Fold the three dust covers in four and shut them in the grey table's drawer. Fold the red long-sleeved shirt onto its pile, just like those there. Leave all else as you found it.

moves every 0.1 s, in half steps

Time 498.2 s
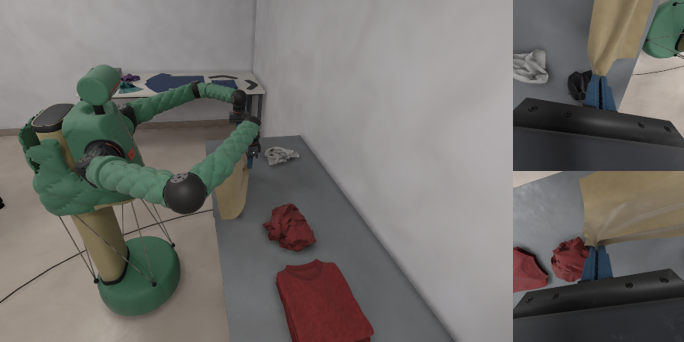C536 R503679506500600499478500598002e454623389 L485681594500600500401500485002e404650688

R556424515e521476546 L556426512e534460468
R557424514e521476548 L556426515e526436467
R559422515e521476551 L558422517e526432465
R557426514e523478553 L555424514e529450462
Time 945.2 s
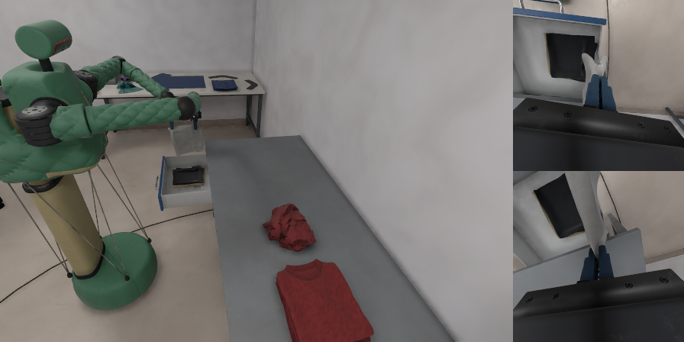C536 R404713663499600500490500600004e418624539 L364714659500600500490500599002e262627724

R480518576 L480518576500502500500
R480520573 L480522573
R484526563 L485530562
R489544536e455572551 L491548535
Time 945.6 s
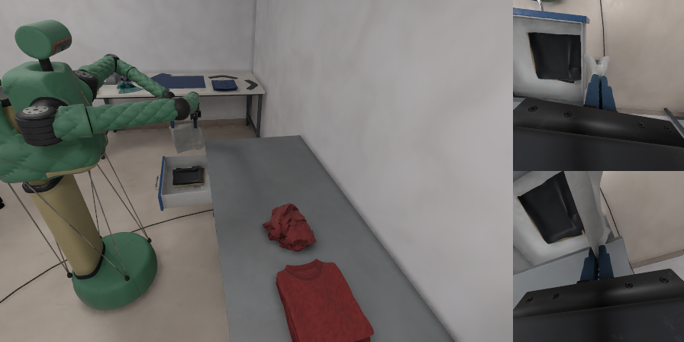C536 R401719677499600500490500600004e408631553 L361720674500600499491501600002e252624722

R498562509 L497566503503498500500
R503576481501498499500 L506574476
R508576470501496499500 L508574461500496500500
R506572460500496500500 L509570454500494500500
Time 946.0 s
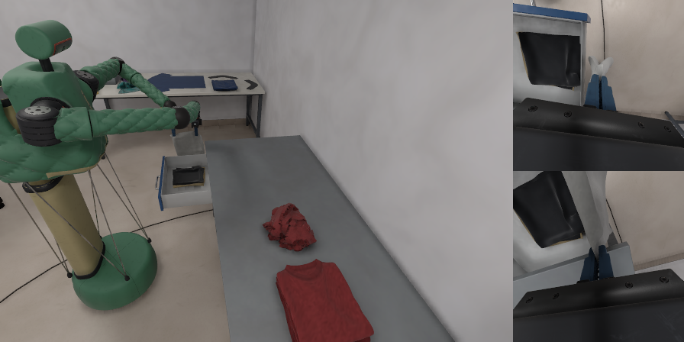C536 R402735674500600500489500599004e407643552 L362735669500600500489500599002e259629723

R506566457500496500500e499546486 L509564451500494500500
R508564449500494500500e506538478 L509562441500496500500e571536502
R510560444501494499500e510536474 L511558437500496500500
R512558438501494499500e514536467 L513552434501494499500
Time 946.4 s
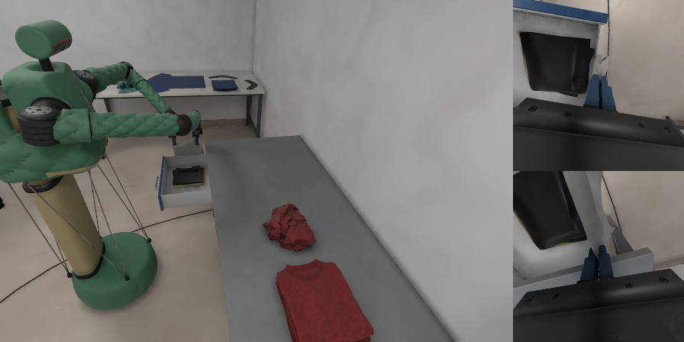C536 R404748664500600500485500599004e410649546 L364748658500600500485500599002e271636723

R512552436500494500500e514536467 L513550431
R515544433e515530462 L514544430500496500500
R513538428e519526458 L514538427
R513532426500498500500e521520452 L514532424
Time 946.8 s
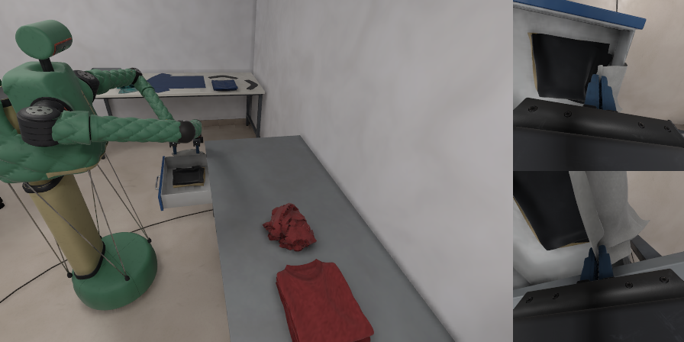C536 R407758650500600500483500598004e416653535 L367758644499600500483500598002e285645722

R514528427e520518454 L513528426
R510514453e509514475 L510514450
R502504480e497512497 L502504480500498500500
hold
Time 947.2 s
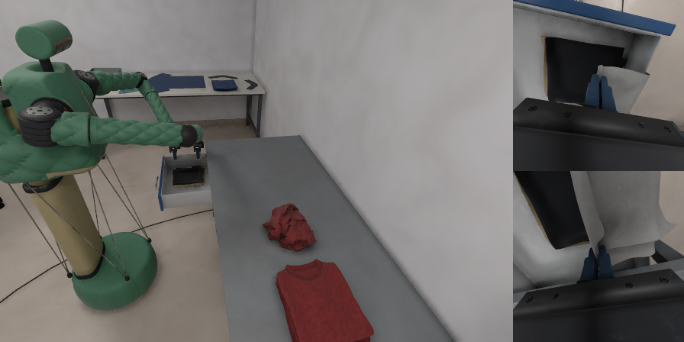C536 R409761643500600500482500598004e420653527 L369761636499600500482500598002e294651720

hold
hold
hold
R501496496 L501498496
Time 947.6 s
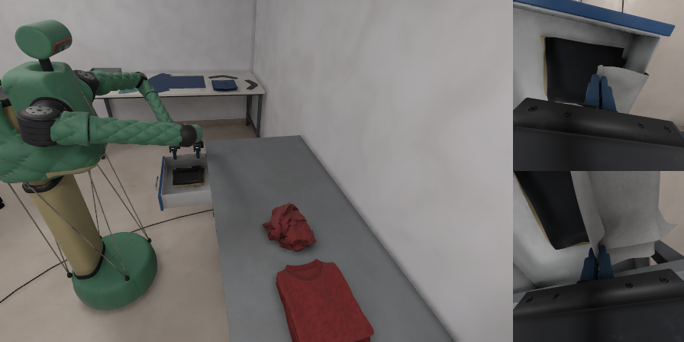C536 R409761643500600500482500598004e420654527 L369761636499600500482500598002e294651720

R503498494 L503498494
hold
hold
hold
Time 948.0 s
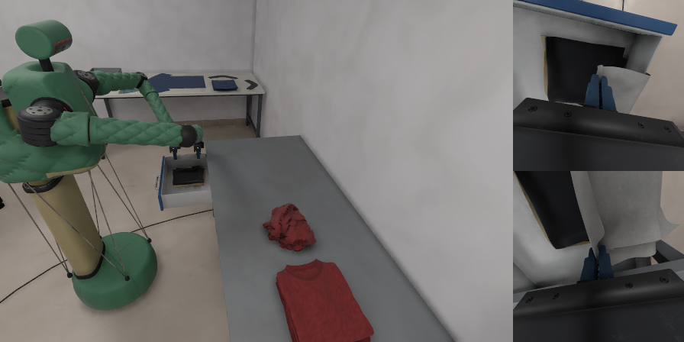C536 R409761642500600500482500598004e420654527 L370761635499600500482500598002e294651720

R505508467 L504508466
R512522438 L512522436
R518534420e518518447 L517532418
R516538425501498501500e513518455 L517536424501498499500
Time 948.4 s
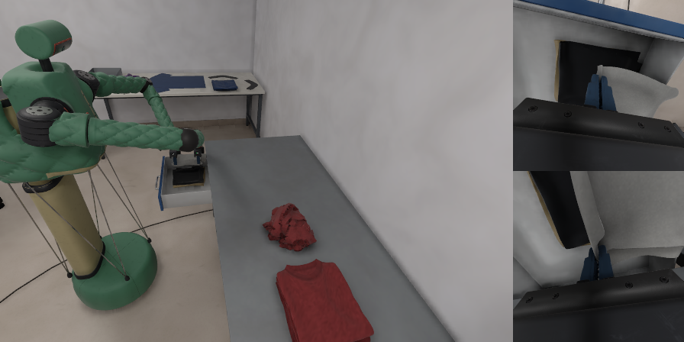C536 R412767631500600500482500598004e423655519 L372766624499600500482500598002e303658716

R513544434 L513546431
R509552439 L511554437
R508556443 L511558440e556552464
R511556446 L510556444e553548464
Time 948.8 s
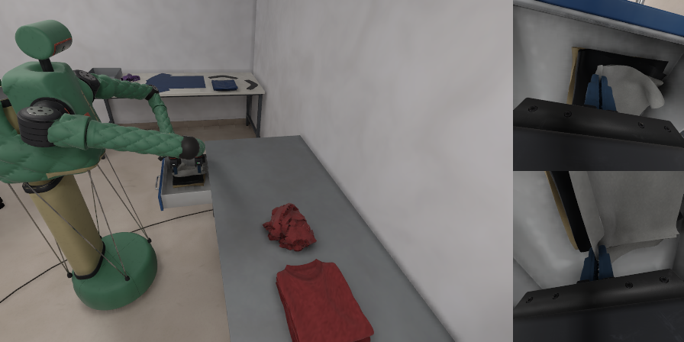C536 R414778619500600500481500598004e425660509 L375778611500600500481500598002e315669709

R509548454 L509548454
R507534466 L507536466
R502516483 L502518480
hold
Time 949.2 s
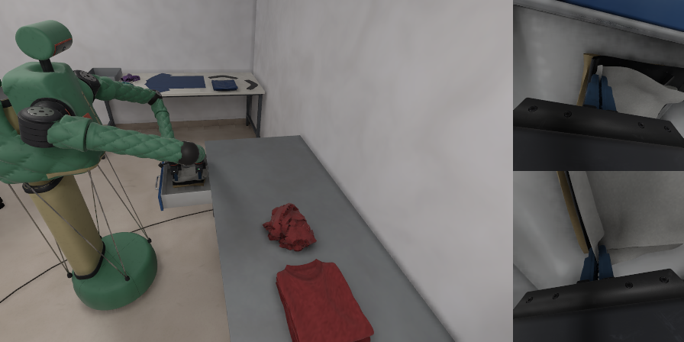C536 R416785613500600500481500598004e425664505 L376785605500600500481500598002e321676704

hold
hold
R500496497
hold
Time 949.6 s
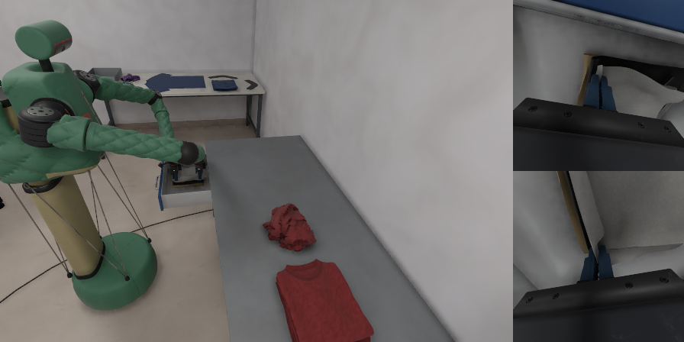C536 R416785613500600500481500598004e425664505 L376785605500600500481500598002e321676704

R500498494 L501498496
R501504487e497504503 L502504486
R502508480500500500508 L502508480500500500510
R503508481 L502510480
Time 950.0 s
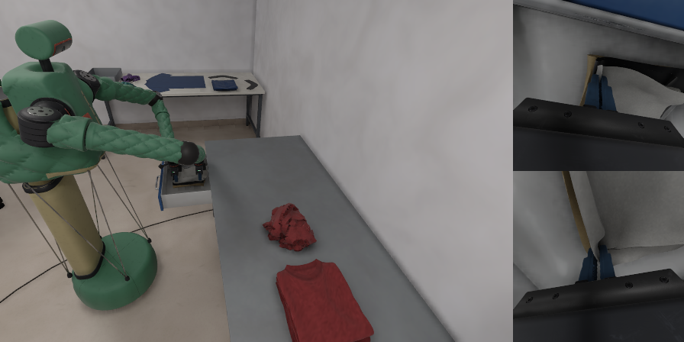C536 R416786610500600500481500598012e426663504 L377786603500600500481500598003e322677703

R501508484500500500519 L502508486500500500524
R501504487 L501504490
R501500490 L500500492
R501498493 L500498492
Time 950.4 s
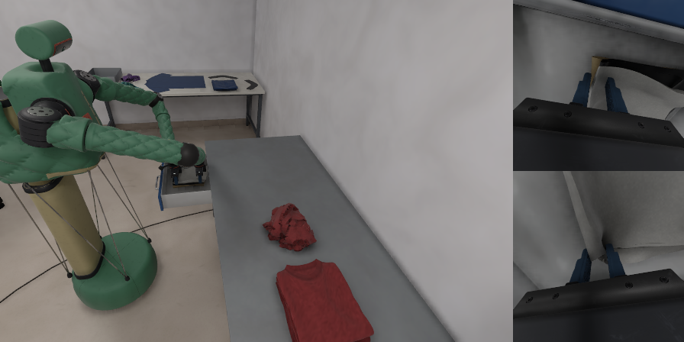C536 R417787608500600500481500598026e426664502 L377787601500600500481500598026e324679701

R500492492 L501494490
R499480486 L502482486
R503464479 L502464477
R504446469e516468476 L503446470e521486497
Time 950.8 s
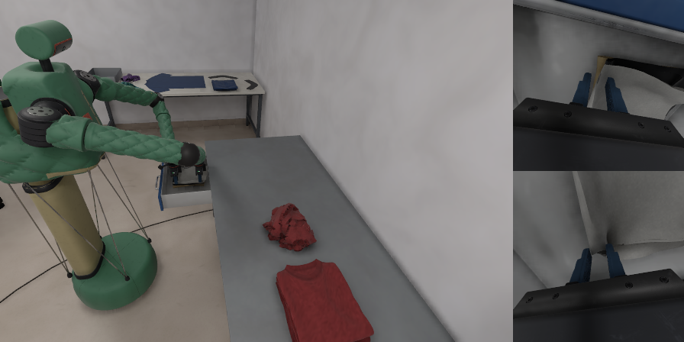C536 R417783605500600500481500598026e427662499 L378783598500600500481500598026e325679701

R504432466 L502432467e524480500
R501422474 L502424477e517474505
R501424484 L499424489e508474509
R500418494 L500420497e505468512
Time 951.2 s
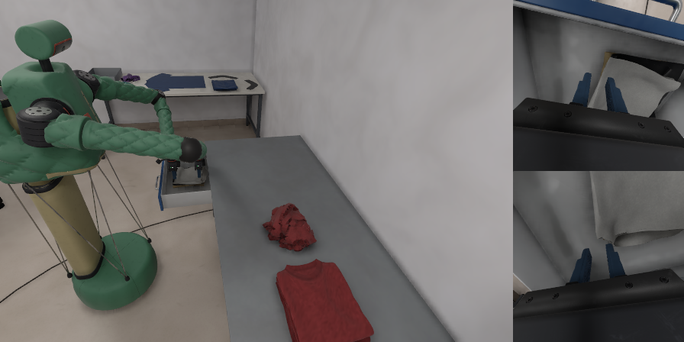C536 R418768601500600501481499598026e431652492 L378768594500600500481500598026e328674702

R500416497 L500418497e504468514
R499416499 L500416497e504466514
R499416499 L497416497e505464512
R500416497 L498418496e505464512
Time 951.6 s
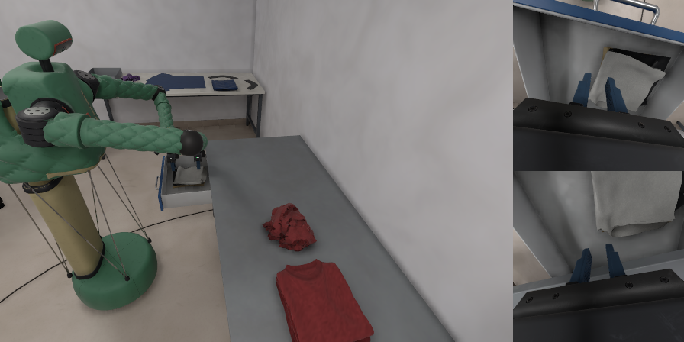C536 R418751601500600500481499598026e434641489 L378751594500600500481500598026e328667705

R498422496 L500424497e505468510
R500436497 L500436497e503476508
R496456499 L499456499e502482507
R499476499 L499476499
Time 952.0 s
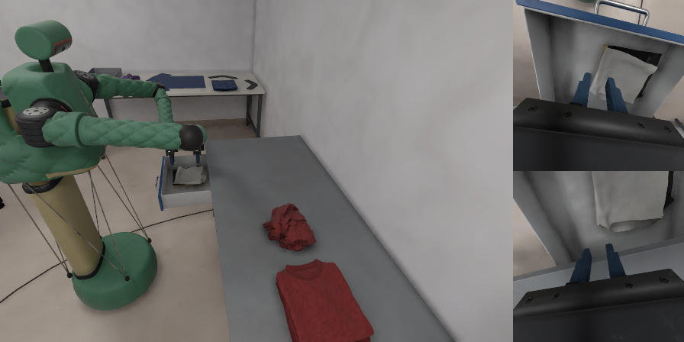C536 R418740601500600500481499598026e435633487 L378740594500600500481500598026e329662706

R499490499
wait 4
R497498497 L497498497
hold
R497498497
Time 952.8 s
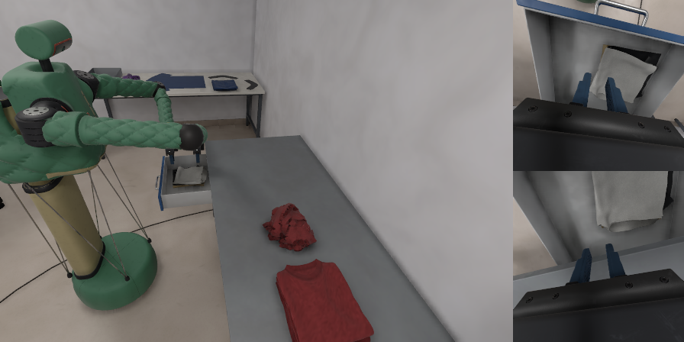C536 R418740601500600500481500598026e435633487 L378740594500600500481500598026e329662706

hold
hold
R504490490 L493500510503506497500
R510482480500502500504 L489502525504514493500
R520474469 L483504543507522490500
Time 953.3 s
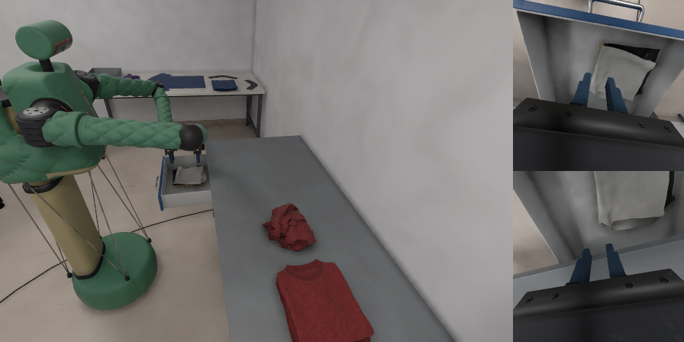C536 R419738599499600500482500598026e435632485 L377741598503600502487499599026e326661708

R526468459500502500506 L478506555508528488503
R532464456500504500500 L475508561509532487500
R532464456 L476508559509532484500e434466532
R530464457500504500500 L478508561509532484500
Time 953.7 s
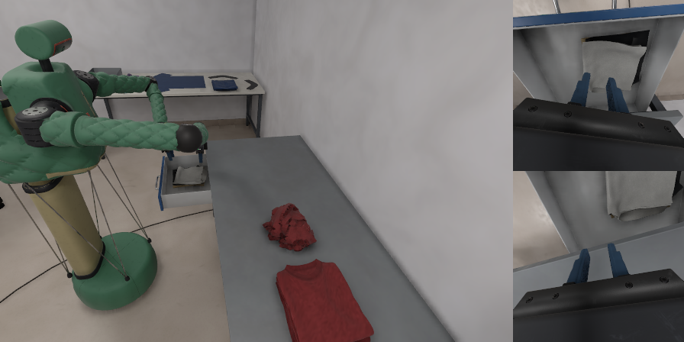C536 R426732590499600500484500599032e436628475 L372743610514599506509493599029e313655714

R530464457500504500505e501480466 L479508559511532485500
R530464457e501478463 L478508561511530485500e421474526
R530464454500502500500e501480463 L476508559509530487503e421474523
R529470453500504500500 L473510557509532487500e419476522
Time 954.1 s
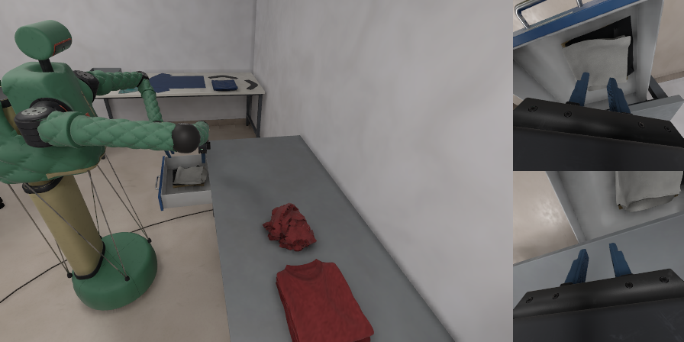C536 R432725582499600500486500599037e436622466 L368745623525597508530485594032e297650720

R532462456499504499504 L474504550511532485500e425468518
R530470452499504499500 L468512539512530484500
R530472452501504499500 L462516528515528486500
R530476449501504499500 L456518517518528486500
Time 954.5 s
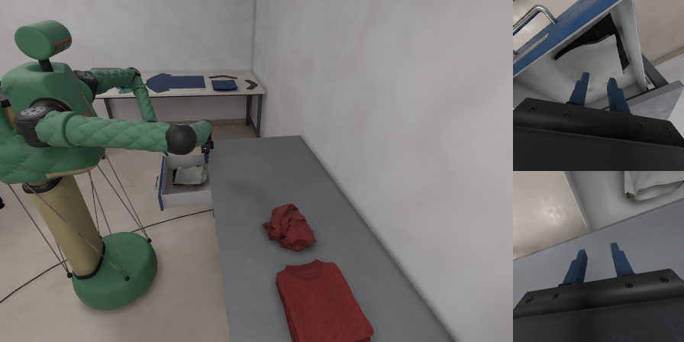C536 R438719572500600501489499599041e436618455 L362748631537593510547473584032e282645722

R528478447501504499504 L452520506519528488500
R528480447500506497500e493488459 L450520499520526486500
R530480446500506497500e494486465 L447522496520526486500
R528480447500506497500 L446522495520526486500
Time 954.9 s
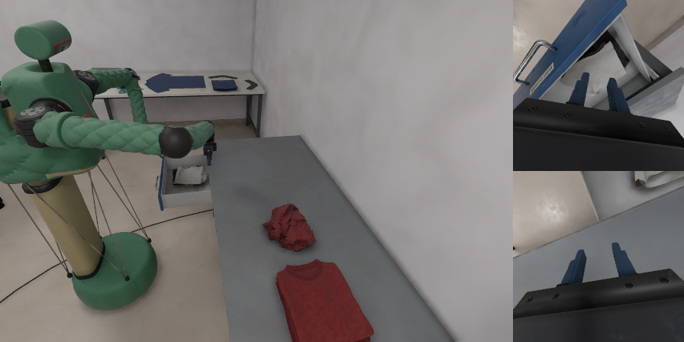C536 R445715562502600501493500600045e434615445 L351753631547587514558457569032e276646722

R528478447501504499503 L449520494519526488500
R528484445501504499500 L444524493520528486500
R528478447500504497500 L449520494520528486500
R530478446500506497500e488490460 L449522492520528486500
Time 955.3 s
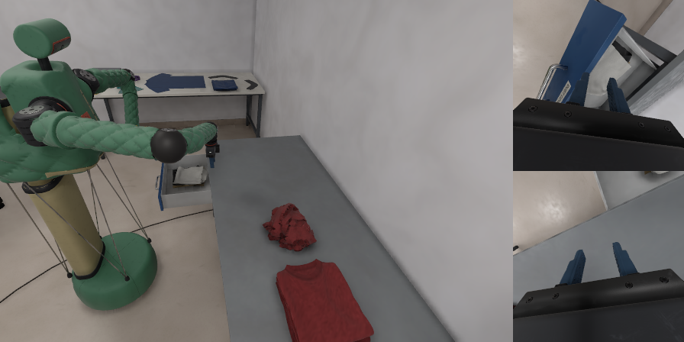C536 R451712551504600501496499600048e431613434 L341758630558580516565443550032e271648721

R530480446500506497504e488488462 L451522489519526488500e496522496
R528482447500506497500e488496462 L459524480519524488500
R530478446501506496500e486490461 L469526469518520486500
R527484446 L479536454516514485500
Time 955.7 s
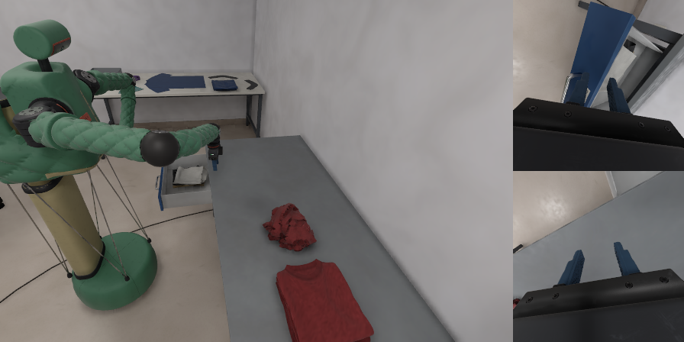C536 R457708541506600502500498600052e428610425 L333764626568572515566431531032e272654720

R530480446501504499504 L490540445515510484500
R528478447501506499500 L497540438515508484500
R530480446500506497500 L499544432515508484500
R527480446500506497500e485494468 L500542431515508484500e562602451
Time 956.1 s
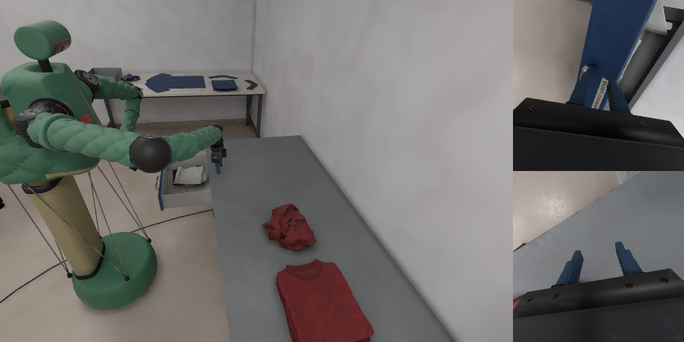C536 R463705530507600502503498600056e424609415 L333773613577561518558421520032e284675713

R527480446500504497503e484492470 L502542432512508484500e559594449
R527480446501504496500e485496468 L507538432512506484500e555590445
R527482449500504497500e484500470 L515536433509504484500e549586442
R523482456501504499500e489500479 L518526444506502487500
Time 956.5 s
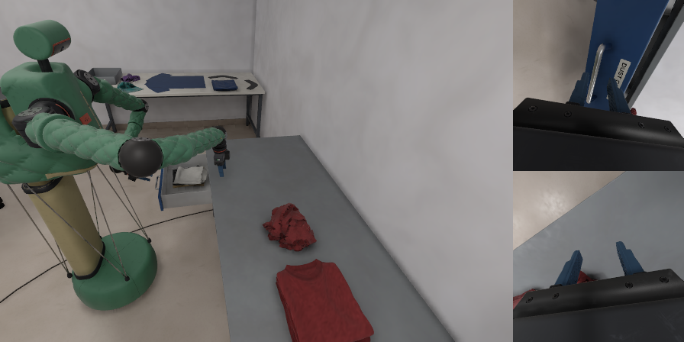C536 R468702521509600502506497600059e420607407 L334780601583552519551415512032e294694702

R517486466501504499500 L516518458504500490500
R509492481 L510506477
hold
hold
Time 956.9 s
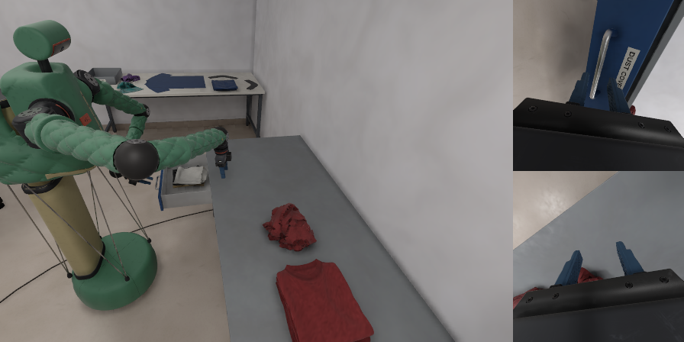C536 R471700517510599503508497600059e418607404 L337782595585548520547412511032e297701697

hold
hold
hold
L499498501
R497496500
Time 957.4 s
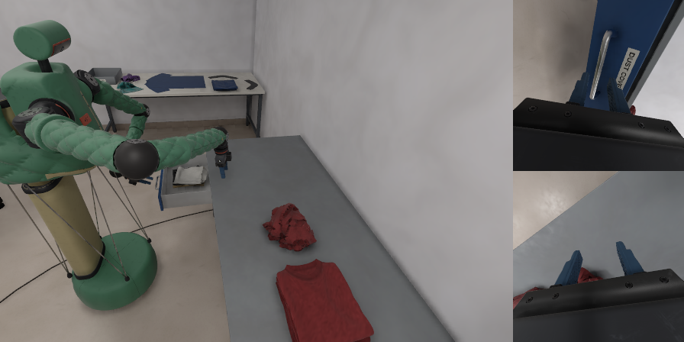C536 R470700517510599502508497600059e418607404 L337782596585548520547412511032e297700697

L499498501
hold
hold
L504502501
R499498499 L513506504
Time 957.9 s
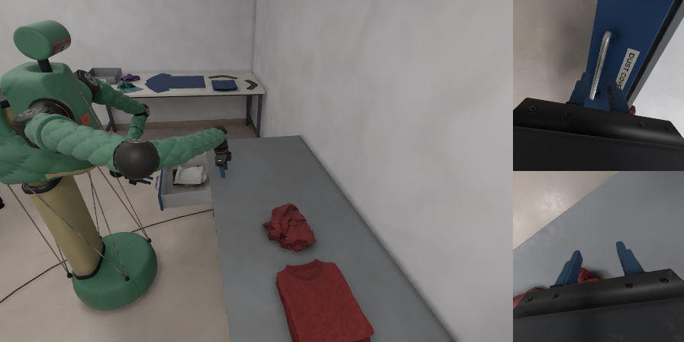C536 R470700517510599502508497600059e418607404 L337782596585548520547412511032e297700697

L522510506
L527514506
L530516505
L530514505e523496499
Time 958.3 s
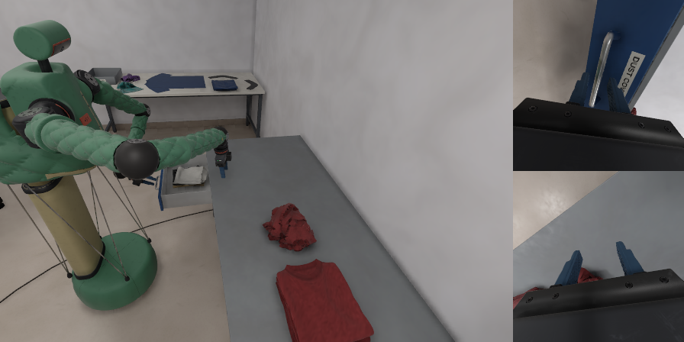C536 R470700517510599502508497600059e418607404 L343786597585548520547412511032e299700697

L524512506
L516508503
L507502501
hold
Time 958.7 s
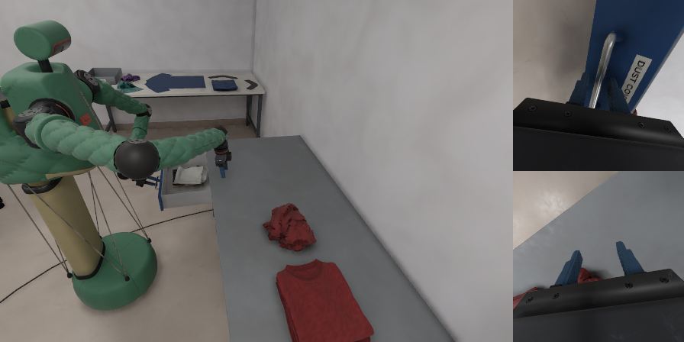C536 R470700517510599502508497600059e418607404 L347788598585548520547412511032e301700696

hold
L499498499500500500468
hold
hold
hold
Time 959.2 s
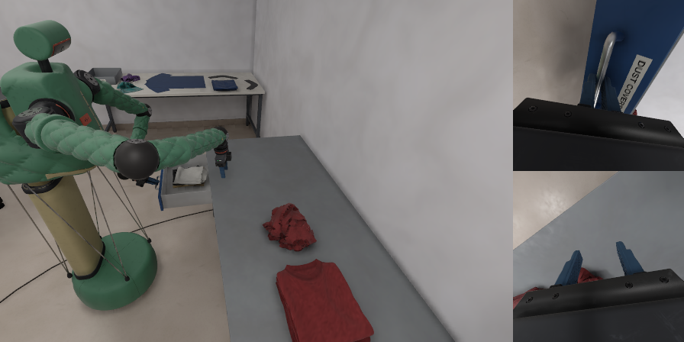C536 R470700517510599502508497600059e418607404 L347788598585548520547412511012e301700696

hold
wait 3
L510498501
L523498504
L543498509
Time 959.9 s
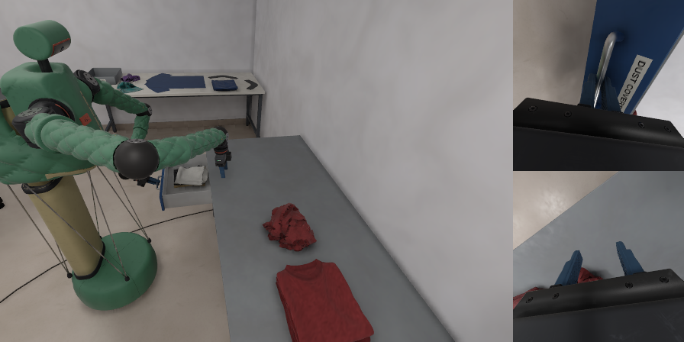C536 R470700517510599502508497600059e418607404 L349788599585548520547413511012e302699697

L553498513e527484506
L560498514e531482504
L560498514e529482504
L560498514e527484503
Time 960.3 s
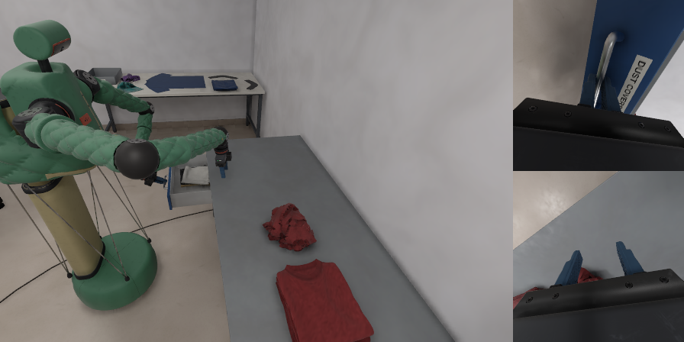C536 R471700517510600502508497600059e418607404 L359788601585549520547413511012e306696697

L559498512e527486503
L557498511e526488501
L559498512e524488500
L559498512e527488500
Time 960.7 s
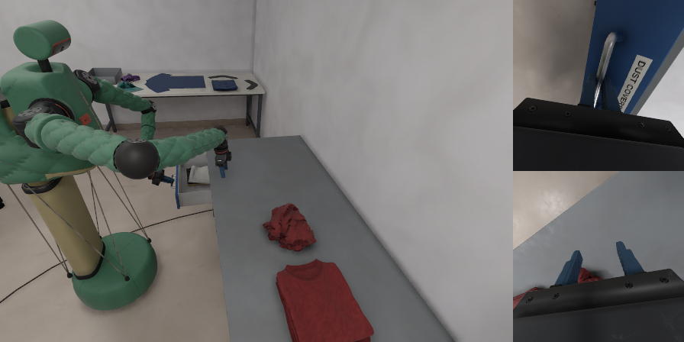C536 R470700517510599502508497600059e418607404 L373788604585549520547413511012e310694698

L559498512e527488500
L559498512e525488499
L560498511e527488497
L559498512e527490497
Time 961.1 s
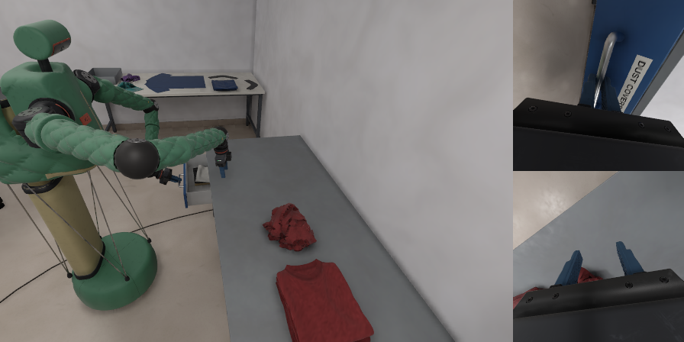C536 R470700517510599502508497600059e418607404 L384788607585549520547413511012e315691698

L557498511e527492497
L557498511e528492496
L557498511e527492494
L557498511e528492493
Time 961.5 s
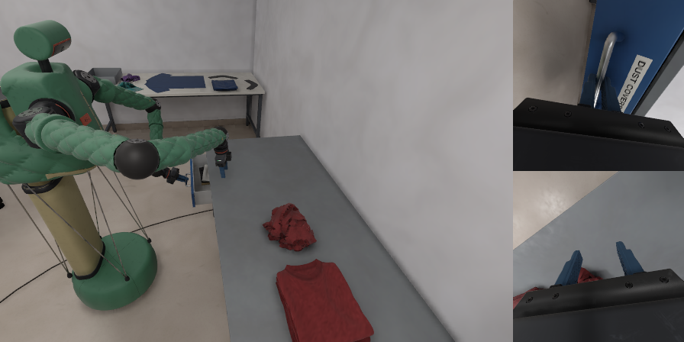C536 R470700517510599502508497600059e418607404 L396788610585549520547413511012e319689698

L560498511e528492493
L559498509e529492491
L559498509e529494491
L559498509e529494491
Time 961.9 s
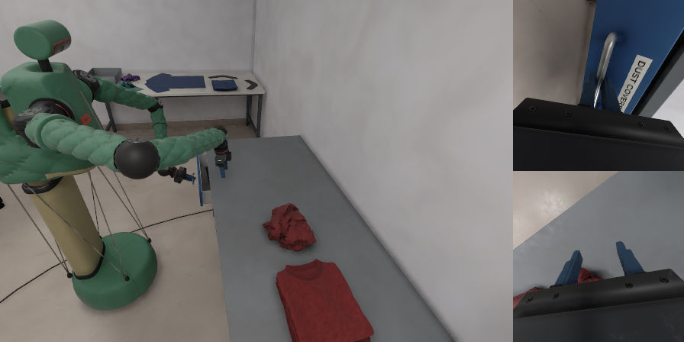C536 R470700517510599502508497600059e418607404 L408788612585549520547413511012e324687697

L559498509e529494491
L559498509e531494490
L556498510e529496488
L546498506e525496490
